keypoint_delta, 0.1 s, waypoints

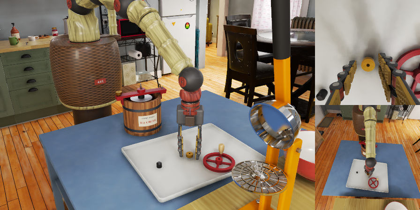R 101 555 878, 0 100 0, 99 0 -12, 44. Base. Camera 1435, -1 38 92, 100 3 0

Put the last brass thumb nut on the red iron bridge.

R500500500531500496471500504 B501500500
